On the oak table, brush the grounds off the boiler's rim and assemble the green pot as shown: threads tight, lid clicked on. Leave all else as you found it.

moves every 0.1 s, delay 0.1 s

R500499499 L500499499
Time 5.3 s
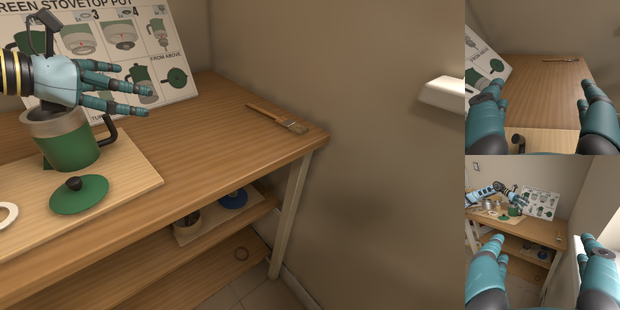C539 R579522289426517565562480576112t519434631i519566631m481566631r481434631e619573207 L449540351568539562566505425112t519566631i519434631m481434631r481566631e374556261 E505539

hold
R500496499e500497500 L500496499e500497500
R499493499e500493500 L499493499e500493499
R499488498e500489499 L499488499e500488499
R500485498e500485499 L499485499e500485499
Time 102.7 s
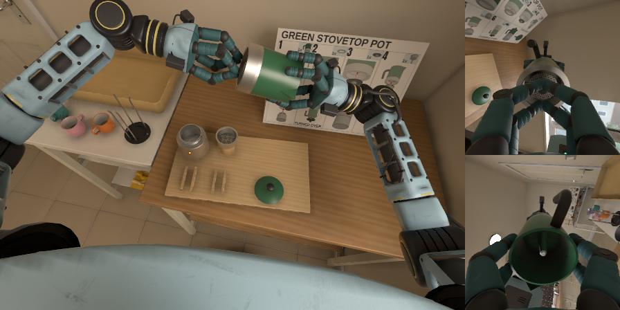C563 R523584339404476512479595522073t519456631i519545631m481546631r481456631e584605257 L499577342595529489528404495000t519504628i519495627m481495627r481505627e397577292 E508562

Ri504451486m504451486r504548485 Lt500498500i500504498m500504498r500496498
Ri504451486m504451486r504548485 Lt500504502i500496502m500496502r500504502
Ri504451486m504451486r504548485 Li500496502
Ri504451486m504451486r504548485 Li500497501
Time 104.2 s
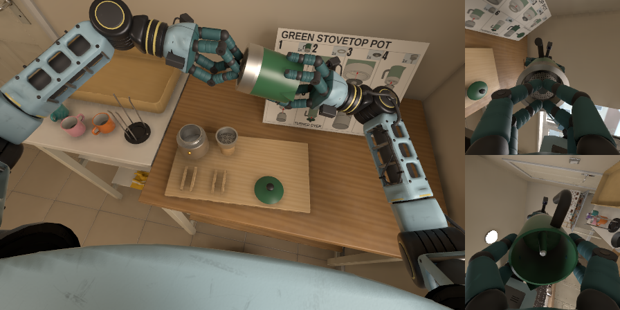C563 R523584339404476512479595525073t519456631i519545631m481546631r481456631e584605257 L499577342595529489529404498000t519508629i519492628m481492629r481508628e397577292 E508562

Ri504451486m504451486r504548485 L509502498t500479488i500528481m500529480r500471480
Ri504451486m504451486r504548485 L511503497t500475483i500534472m500534471r500466471
Ri504451486m504451486r504548485 L511503497t500482488i500526480m500527479r500473479
Ri504451486m504451486r504548485 L509502497t500488493i500518488m500519487r500481487
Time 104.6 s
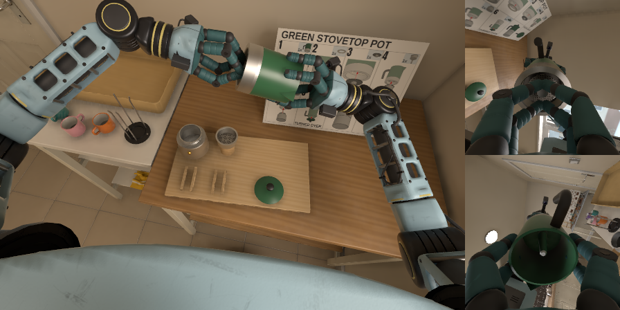C563 R523584339404476512479595525073t519456631i519545631m481546631r481456631e584605257 L502578342595529489529404498000t519504628i519495627m481496627r481505627e399578293 E508562

R500499499500500501500i504451486m504451486r504548485 L506501497501500500500t500494497i500510494m500510494r500489494
R500498499494498502500i504451486m504451486r504548485 L504501497506502499500t500501501i500501500m500501500r500499500
R499498499487496502500i504451486m504451486r504548485 L503500497513504498500t500505502i500496502m500496502r500504502
R498498499474492504500i504451486m504451486r504548485 L503500498526508497500t500500501i500503499m500503499r500497499
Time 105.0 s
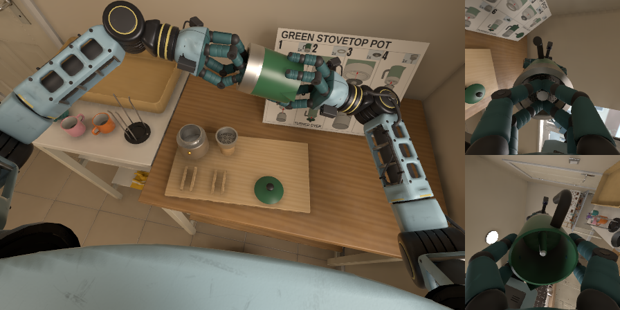C563 R523584339404475512478595521073t519456631i519545631m481546631r481456631e585605257 L503579342595529489528404494000t519505628i519492628m481494628r481507628e399579293 E508562

R497498499462488505500i504451486m504451486r504548485 L503500498539512496500t500488494i500520489m500521488r500480488e506506501
R497498499450485506500i504451486m504451486r504548485 L503500497550516494500t500478486i500533475m500534474r500467475
R498497499443483507500i504451486m504451486r504548485 L503500497557518493500t500477485i500535473m500535472r500465473
R498498499439482508500i504451486m505451486r504548485 L504501497561519493500t500477485m500534473r500465473
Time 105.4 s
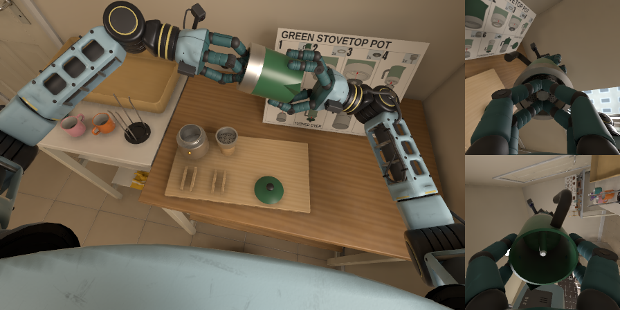C563 R523584339404475510473592471073t519456631i519546631m481546631r481456631e589602258 L504579342595529489519418447000t519503627i519494627m481496627r481506627e401582293 E508562

R498498499438481508500i505450486m505451486r504548485 L504501497563519493500i500535474m500534473r500465473
R497498499438481508500i505450486m505451486r504548485 L504501497563519493500t500476486m500535473r500465473
R497497499438481508500i505450486m505451486r504548485 L504501497563520492500r500464473e510510500
R497497499437481508500i505450486m505451486r504548485 L504501497563520492500t500476485i500536473m500536472
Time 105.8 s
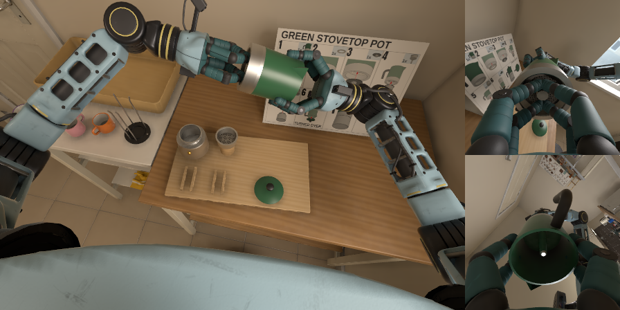C563 R524584339404473508481542411073t519456631i519546631m481546631r481456631e593598260 L504579342595529490496478403000t519503628i519494628m481496628r481505628e404586292 E508562

R496497499437481508500i505450486m505450486r504548485 L504501497563520493500
R496498499437481508500i505450486m505451486r504548485 L504502497563519493500t500476484r500463471
R496497499438481509500i505450486m505450486r505548485 L505502497563519493500
R496497499438481509500i505450486m505450486r505548485 L505502497563519493500t500475484i500537472m500537471
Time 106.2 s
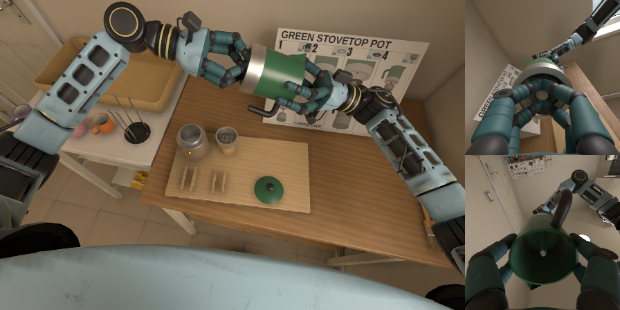C563 R524584340405471508503466406073t519456631i519546631m481546631r481456631e597595261 L504579342595528489475552418000t519503628i519494629m481496629r481505629e406589291 E508562

R495497499438482509500i505451486m505450486r505548485 L505501497563520493500t500502503i500498503m500499502r500501502
R495497499438481508500i505451486m505451486r505548485 L505502497563520493500t500501502i500500502m500500502r500499502
R495497499437481508500i505451486m505451486r505548485 L505502496562520493500i500501502e510507501
R494497499437481508500t500532494i500450486m500450486r500549485 L506502496563520493500i500503501e510506501
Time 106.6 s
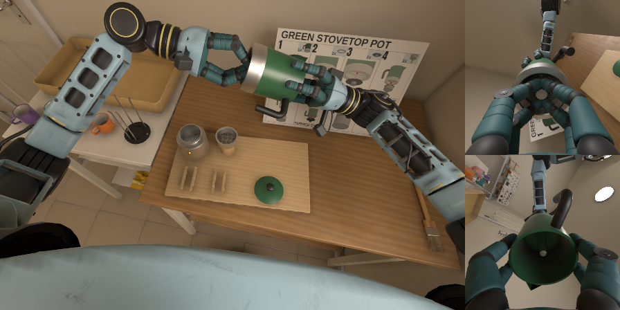C563 R524585340406468510522417449073t519456631i519546631m481546631r481456631e600592262 L504579342595528489470592475000t519504630i519492630m481494630r481506630e409591291 E508562

R494497499437482508500 L506502496563520493500t500495497i500508496m500508496r500492496e510506501
R493496499437482508500 L507501496563520493500t500483491i500525486m500525485r500475485e511506500
R493497498438481508500 L507501496562519493500t499475483i500537471m500536471r500462470
R493497498441482508500 L507501496559518493500t499474481i500539468m500538468r500460467
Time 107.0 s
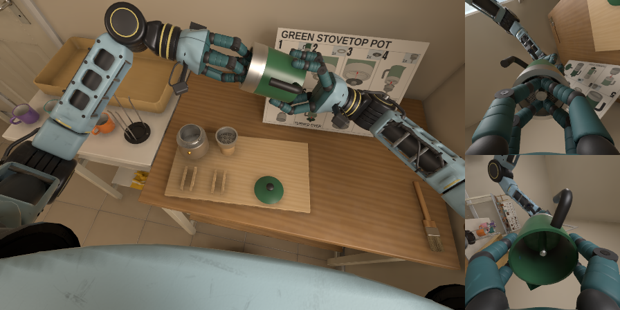C563 R524585340406469513534413536073t520456631i519545631m481546631r481456631e605585263 L504579342595529489483578560000t519503630i519493630m481496630r481506631e412594290 E508562

R493497498446484507500 L506502496554517494500t500475482i500538469
R493497499458488506500 L506502496543514495500r500461468
R493496499470491504500 L506502496531510496500
R493496499483495503500 L506502496518506498500t500480487i500533476m500531476r500466475
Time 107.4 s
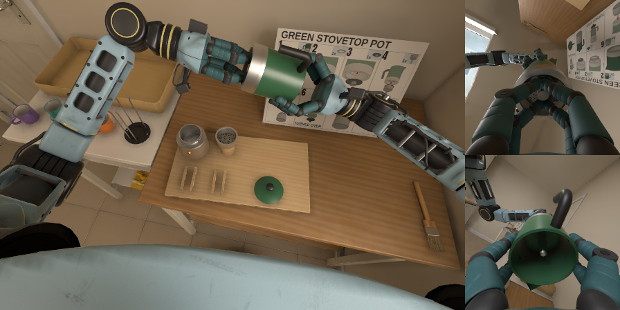C563 R524585339406470515529450581073t520456631i519545631m481546631r481456631e607582263 L504579342595529489500535594000t519502629i519493630m481496630r481506630e413595290 E508562

R492496499492497501500 Lt500486491i500525484m500524483r500474483
Lt500492495i500516490m500515490r500483490
Lt500498498i500506496m500505496r500493496
Lt500502500i500501499m500500499r500498499
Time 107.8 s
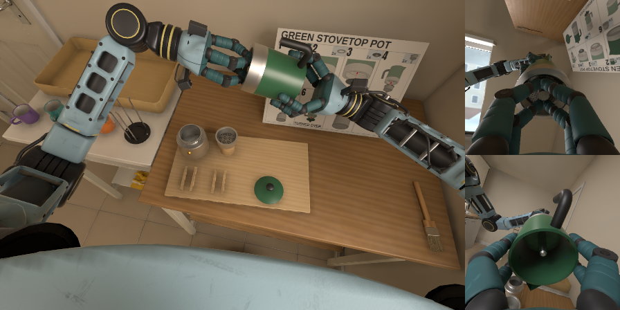C563 R524585340406471515525463589073t520456631i519545631m481546631r481456631e607581264 L504579342595529489505520598000t519503629i519493630m481496630r481506630e414595289 E508562

R493496498 L505501496i500501500m500500499r500499500
L502500497t500491496i500514493m500514492r500485492
L498499497t500481488i500528481m500528480r500471480
L491497498t499475483i500536471m500536470r500463470
L484496500499500500500i500536471m500536471
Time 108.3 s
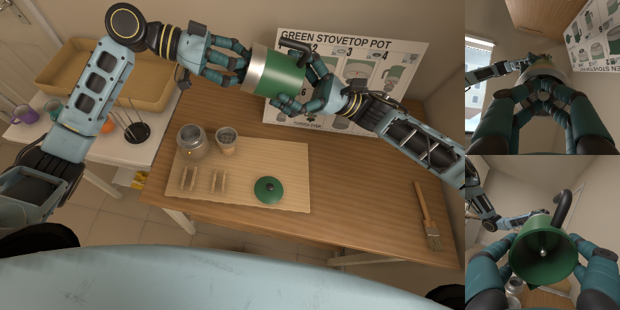C563 R524585339406471515525463589073t520456631i519545631m481546631r481456631e607581264 L504579342595529489505520598000t519503629i519493629m481495628r481506629e414595289 E508562

L477496501495498502500t500476484
L474498502489495503500t500477485i500536472m500535472r500464471
R501496499505503498500 L476504501479490506500t500489494i500524485m500523485r500476485
R503493499511506495500 L481511500470484508500t500521505i500489503m500487503r500512503
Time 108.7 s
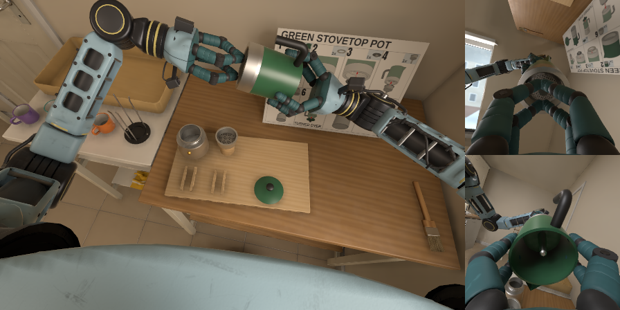C563 R523584339405471515525463589073t520456631i519545631m481546631r481456631e607581264 L497578342595530490503525597000t519502628i519493629m481496628r481505629e410594288 E508562

R507487499522510489500 L487519500463480510500t500544504i500458503m500456503r500543503
R511481500532514483500 L492525499458477510500t500548502i500453502m500452502r500548502e482494491
R514476501541517477500 L496528499456474510500
R516473501547517473500 L498529498456473509500t500513498i500482498r500518498
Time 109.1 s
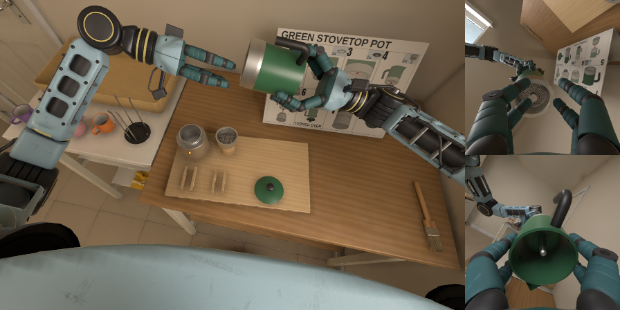C563 R525580340404481520528435571073t520456631i519545631m481546631r481456631e612576260 L492585343592538498474566570071t519546633i519458633m481459633r481542633e402592284 E508562

R516472501550516470500 L499528499457471508500m500493499
R516472501550513468500 L499529499458470506500
R516471501549510467500 L499529499458469505500
R516471501548507465500 L500529498459468504500i500501500m500501500
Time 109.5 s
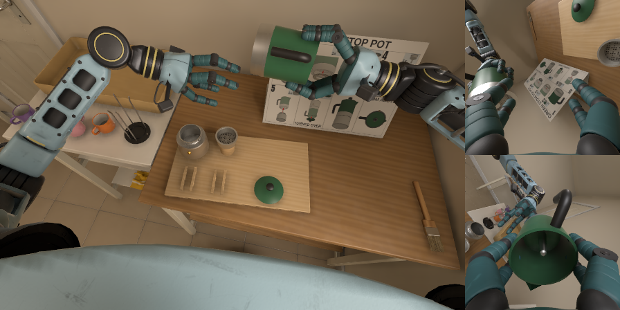C563 R531571341406501533504401515073t520456631i519545631m481546631r481456631e618567254 L491596344587548507452586515089t519553631i519447631m481447631r481552632e398591281 E508562

R515472501547504463500 L500529498459466503500m500501500
R515472501546502461500 L501528498461465502500
R515472501545499460500 L501528498462464501500
R515472501543496459500 L501529498463463499500
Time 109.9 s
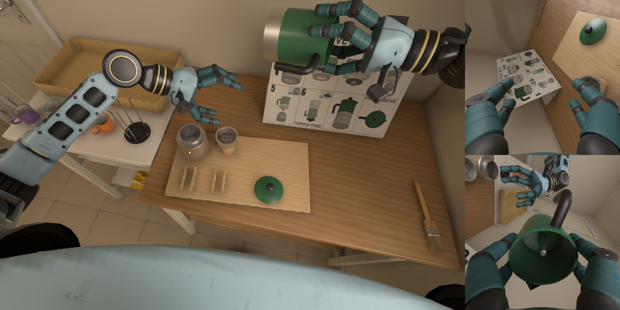C563 R536563342412519543465413466073t520456631i519545631m481546631r481456631e621560251 L492605344582556515454579459088t519553631i519448631m481448631r481553632e397592279 E508562

R514473502540494460500 L501529498463462498500
R513475502535493462500 L502529498464461497500
R510480501527493470500 L502529499466460496500
R507486500518495478500 L502529499467460495500
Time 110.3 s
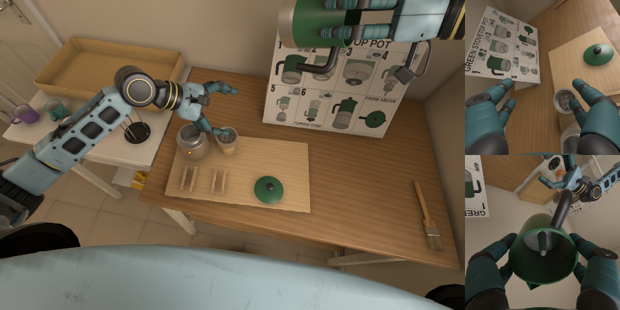C563 R542554344425539553436473428073t520456631i519545631m481546631r481456631e622552251 L492618344573564524490545411088t519553631i519448631m481448631r481553632e400596276 E508562

R503492499510497488500 L501527498470461495500
L501524498473464495500
L501519498480471496500
L501513499486479497500
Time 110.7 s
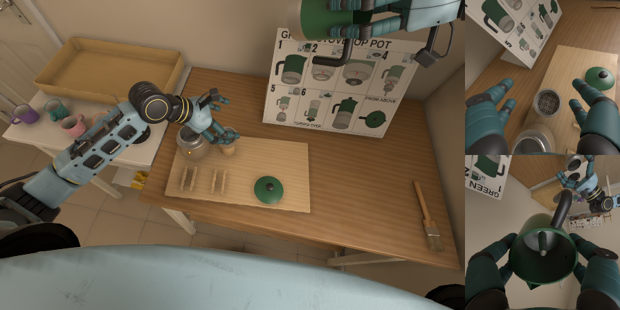C563 R544551344429543555436492424073t520456631i519546631m481546631r481456631e622551252 L492626344565570531531513406088t519553631i519448631m481448631r481553632e404601273 E508562

L500507499493488498500
hold
hold
L499499498500500500500
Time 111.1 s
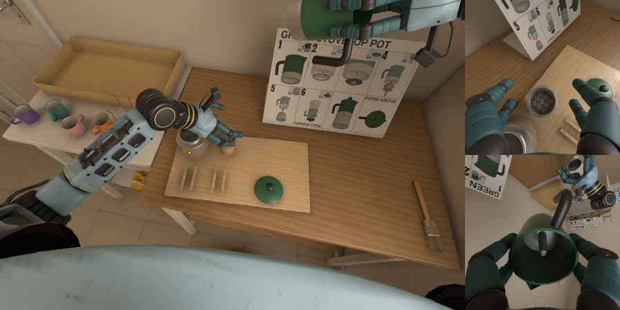C563 R544551344429543555436492424073t520456631i519546631m481546631r481456631e622551252 L493630344561572534549500413088t519553631i519448631m481448631r481553632e407604270 E508562

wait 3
L500502500t500499500i500502500m500503500r500498500
L501505501t500495501i500508501m500509501r500492501
L503509501t500498500i500503500m500503500r500498500
L504513501t500494500i500509500m500509500r500491500
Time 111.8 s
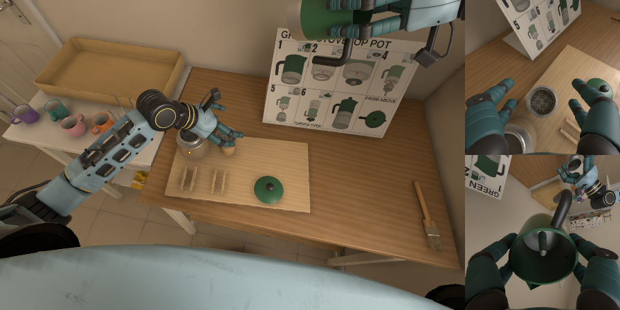C563 R544551344429543555436492424073t520456631i519546631m481546631r481456631e622551252 L493631344561572534549500413085t519551632i519450631m481451631r481551632e407604271 E508562

L504517501t500501499i500497499m500496499r500502499
L503518502
L502516501500500500500
L501513500t500494500i500506500m500507500r500495500
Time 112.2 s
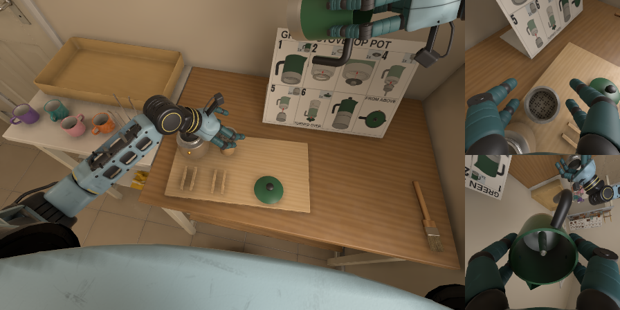C563 R544551344429543555436492424073t520456631i519546631m481546631r481456631e622551252 L494636345561572534549500413081t519549631i519452631m481452631r481548631e409605270 E508562

L500509499t500487500i500512500m500513500r500488500
L500506499i500512500
Lt500497500i500505500m500504500r500496500
Lt500495500i500509500m500510500r500491500
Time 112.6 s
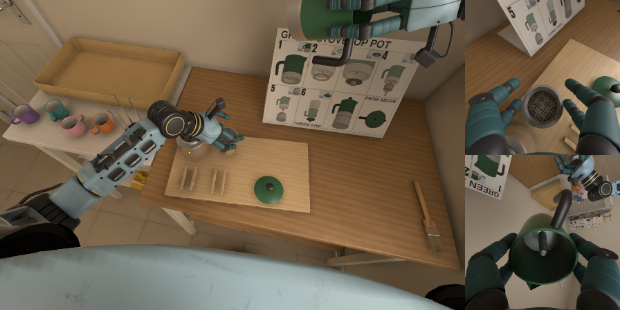C563 R544551344429543555436492424073t520456631i519546631m481546631r481456631e622551252 L495641345561572534549500413061t519538631i519461631m481460631r481541631e410606270 E508562

Lt500492499i500514498m500516498r500484498
Lt500490499i500515498m500518498r500483498
L499499499t500501500i500496500m500501500r500498500
Li500491501
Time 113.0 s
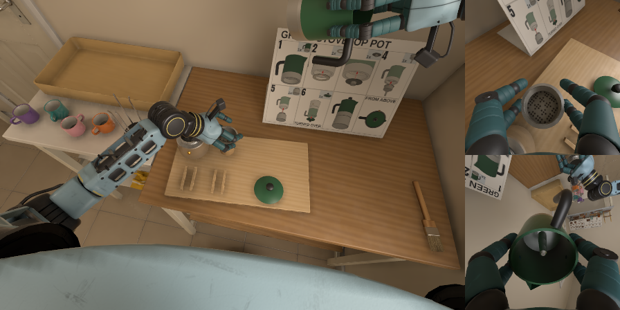C563 R544551344429543555436492424073t520456631i519546631m481546631r481456631e622551252 L495641345561572534549500413041t519531630i519474630m481464631r481537631e410606270 E508562

Lr500499500
hold
Lr500498500
Lr500497500
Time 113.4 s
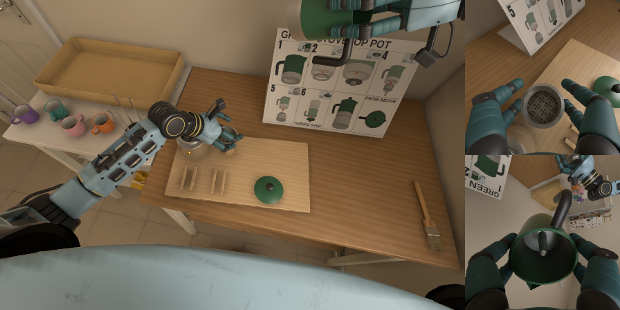C563 R544551344429543555436492424073t520456631i519546631m481546631r481456631e622551252 L495641345561572534549500413056t519536631i519464631m481462631r481538631e410606270 E508562

Lm500502500
hold
Lr500497499
Lm500503500
L499495499r500496499
L499491499
L499483499m500504500
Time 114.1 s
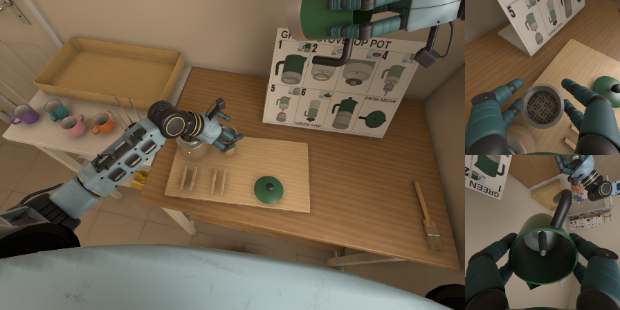C563 R544551344429543555436492424073t520456631i519546631m481546631r481456631e622551252 L495639345561572534549500413056t519536631i519464631m481462631r481537631e410606270 E508562

L499476498
L498469498r500496500
L495465498500499500500
L488465498500497500500m500505499
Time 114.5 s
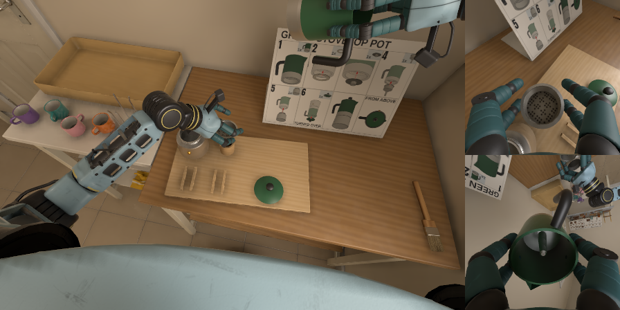C563 R544551344429543555436491424073t520456631i519546631m481546631r481456631e622551252 L494630345561572534549500413056t519536631i519464631m481462631r481537631e409604272 E508562

L479468496500494500500
L466475494499491500500
R499498498501500500500 L455482492499489500500
L447490492500487500500m500505500r500495500
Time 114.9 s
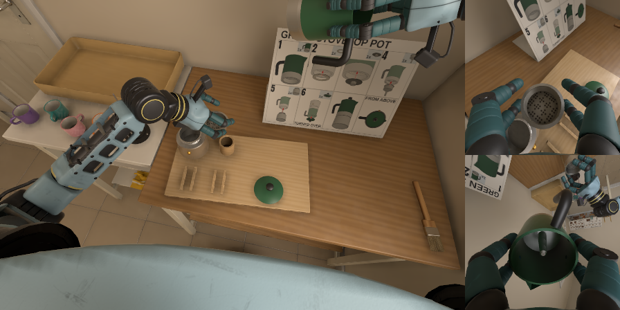C563 R544551344429543555436492424073t520456631i519546631m481546631r481456631e622551252 L484620344557572539557500418056t519536631i519464631m481463631r481537631e401601268 E508562

L444496492500487500500
L447501492500488500500
L453503492500489500500
L464504494500491501500
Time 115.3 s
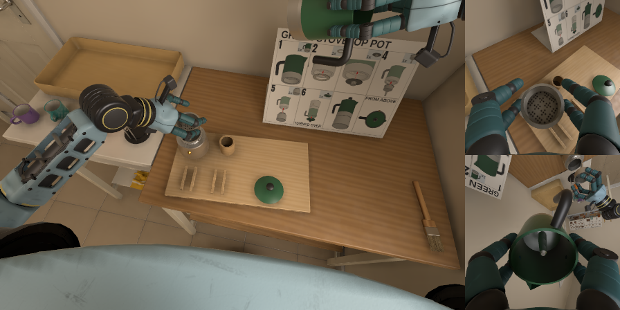C563 R544551344429543555436492424073t520456631i519546631m481546631r481456631e622551252 L466619342551572548569499427056t519536631i519464631m481463631r481537631e391595257 E508562

L475504496500493501500r500494500
L487503498
L494502498m500506500
Lr500494500
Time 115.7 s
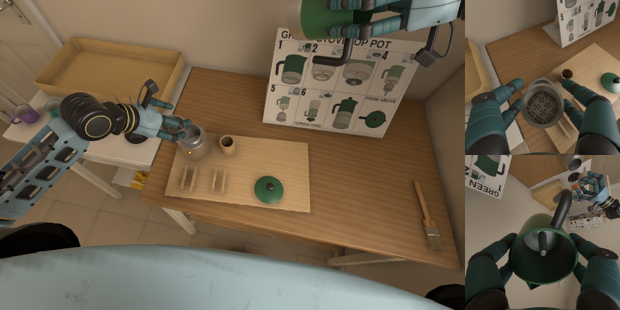C563 R544551344429543555436492424073t520456631i519546631m481546631r481456631e622551252 L459621341548572550573500432056t519536631i519464631m481463631r481537631e388593252 E508562

hold
hold
L502499502501500499500r500494500
L506500505502500498500
L511502510504500497500
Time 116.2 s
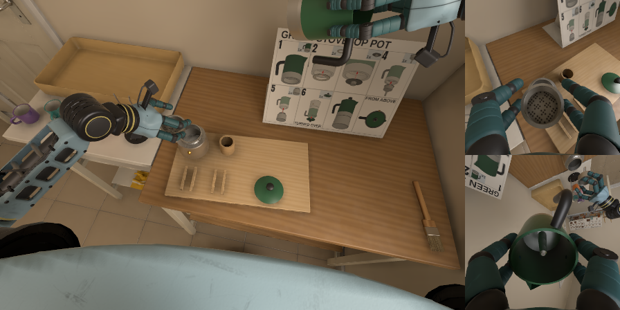C563 R544551344429543555436492424073t520456631i519546631m481546631r481456631e622551252 L459621341548572551573500432056t519536631i519464631m481463631r481537631e388593252 E508562

L514505513505500496500
L515511514506500495500m500507500r500493500
L513516513506500495500
L509521508
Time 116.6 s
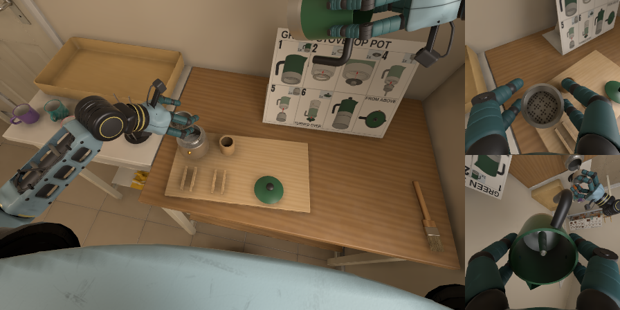C563 R544551344429543555436492424073t520456631i519546631m481546631r481456631e622551252 L464624346551566555573500432056t519536631i519464631m481463631r481537632e392597254 E508562

L505522503503500498500r500493499
L501521500
L500519499m500507499
L499517499
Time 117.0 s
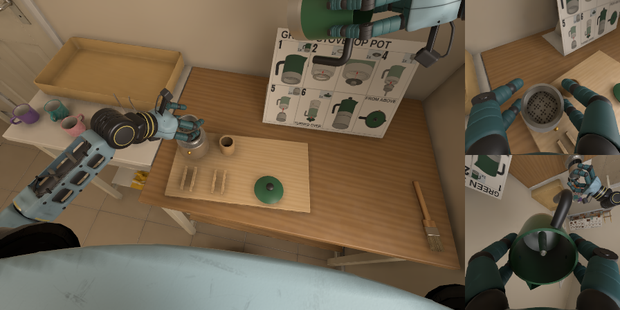C563 R544551344429543555436492424073t520456631i519546631m481546631r481456631e622551252 L466631348553563557573501431056t519536631i519464631m481463632r481537632e395600253 E508562

L499516499r500493499
L499514498
L499512498
L499509498r500493499
